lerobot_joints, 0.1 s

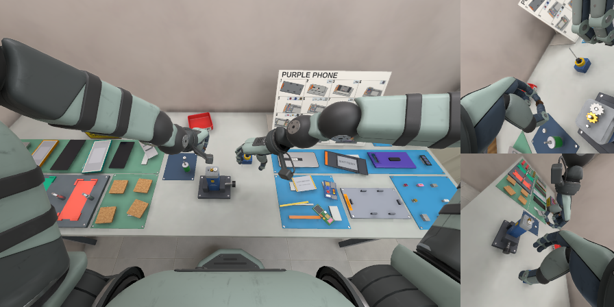R joints 133 40 52 129 29 -6 -64, 402 -63 171, -1 0 -100, 43 90 0, 52, tips 12 7 105, 20 71 106, 5 71 105, -8 34 55. L joints 150 3 21 127 11 15 -5, 470 88 149, 4 -1 -100, -96 29 -4, 2, tips 15 -28 90, 16 -48 91, 5 -38 54, -8 -35 48. Torso joints 750. Base. Head 0 55. Camera 126 -1 622, 57 0 -82, 0 -100 0
{"right_j1.pos": 133.4, "right_j2.pos": 39.8, "right_j3.pos": 51.8, "right_j4.pos": 128.6, "right_j5.pos": 28.7, "right_j6.pos": -6.3, "right_j7.pos": -63.6, "right_grip.pos": 64, "right_thumb_x.pos": 12.2, "right_thumb_y.pos": 7.1, "right_thumb_z.pos": 104.6, "right_index_x.pos": 19.6, "right_index_y.pos": 71.4, "right_index_z.pos": 105.5, "right_middle_x.pos": 5.4, "right_middle_y.pos": 71.2, "right_middle_z.pos": 105.4, "right_ring_x.pos": -8.3, "right_ring_y.pos": 33.9, "right_ring_z.pos": 55.4, "left_j1.pos": 149.6, "left_j2.pos": 2.6, "left_j3.pos": 21.3, "left_j4.pos": 127.4, "left_j5.pos": 10.7, "left_j6.pos": 15.3, "left_j7.pos": -4.7, "left_grip.pos": 2, "left_thumb_x.pos": 14.7, "left_thumb_y.pos": -28.5, "left_thumb_z.pos": 89.8, "left_index_x.pos": 15.7, "left_index_y.pos": -48.1, "left_index_z.pos": 91.5, "left_middle_x.pos": 5.4, "left_middle_y.pos": -37.9, "left_middle_z.pos": 54.0, "left_ring_x.pos": -8.4, "left_ring_y.pos": -35.5, "left_ring_z.pos": 48.2, "t1.pos": 749.7, "forward.pos": 0.0, "left.pos": 0.0, "turn_left.pos": 0.0, "pan.pos": -0.1, "tilt.pos": 55.0}

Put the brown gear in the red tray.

{"right_j1.pos": 133.5, "right_j2.pos": 39.9, "right_j3.pos": 51.8, "right_j4.pos": 128.8, "right_j5.pos": 28.7, "right_j6.pos": -6.2, "right_j7.pos": -63.5, "right_grip.pos": 65, "right_thumb_x.pos": 12.2, "right_thumb_y.pos": 6.8, "right_thumb_z.pos": 104.6, "right_index_x.pos": 19.5, "right_index_y.pos": 70.8, "right_index_z.pos": 105.5, "right_middle_x.pos": 5.5, "right_middle_y.pos": 71.4, "right_middle_z.pos": 105.4, "right_ring_x.pos": -8.3, "right_ring_y.pos": 33.4, "right_ring_z.pos": 55.5, "left_j1.pos": 142.3, "left_j2.pos": 4.6, "left_j3.pos": 17.6, "left_j4.pos": 117.2, "left_j5.pos": 7.3, "left_j6.pos": 13.7, "left_j7.pos": -11.8, "left_grip.pos": 0, "left_thumb_x.pos": 14.9, "left_thumb_y.pos": -31.5, "left_thumb_z.pos": 88.6, "left_index_x.pos": 16.3, "left_index_y.pos": -45.0, "left_index_z.pos": 90.1, "left_middle_x.pos": 5.4, "left_middle_y.pos": -37.9, "left_middle_z.pos": 53.9, "left_ring_x.pos": -8.4, "left_ring_y.pos": -35.5, "left_ring_z.pos": 48.1, "t1.pos": 749.7, "forward.pos": 0.0, "left.pos": 0.0, "turn_left.pos": 0.0, "pan.pos": 0.0, "tilt.pos": 55.0}
